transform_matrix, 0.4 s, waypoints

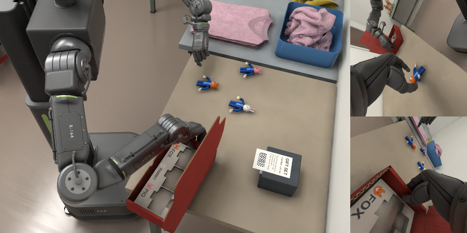R 426 -253 829, 22 -13 -97, 52 85 0, 7, tips 13 28 104, 18 46 105, 3 49 104, -11 48 102, -24 46 92. L 480 111 871, 30 -12 -95, 37 93 0, 22, tips 12 -15 104, 12 -63 105, 5 -36 62, -8 -34 56, -18 -33 50. Base. Camera 344 -871 1760, 2 62 -79, 100 -3 0
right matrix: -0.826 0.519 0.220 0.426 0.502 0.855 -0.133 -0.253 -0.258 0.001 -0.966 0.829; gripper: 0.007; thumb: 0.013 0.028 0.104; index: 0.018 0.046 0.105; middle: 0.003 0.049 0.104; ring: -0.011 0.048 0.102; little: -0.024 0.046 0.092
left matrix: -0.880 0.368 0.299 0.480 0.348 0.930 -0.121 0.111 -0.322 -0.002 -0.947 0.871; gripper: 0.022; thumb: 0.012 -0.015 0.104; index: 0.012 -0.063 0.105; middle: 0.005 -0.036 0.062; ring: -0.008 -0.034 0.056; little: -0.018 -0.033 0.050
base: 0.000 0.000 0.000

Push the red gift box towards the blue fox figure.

right matrix: -0.854 0.467 0.228 0.437 0.452 0.884 -0.120 -0.194 -0.258 0.000 -0.966 0.829; gripper: 0.000; thumb: 0.014 0.040 0.101; index: 0.017 0.038 0.103; middle: 0.003 0.048 0.104; ring: -0.011 0.047 0.102; little: -0.023 0.044 0.091
left matrix: -0.880 0.368 0.299 0.480 0.348 0.930 -0.121 0.112 -0.322 -0.003 -0.947 0.871; ring: -0.008 -0.034 0.055; little: -0.018 -0.033 0.049
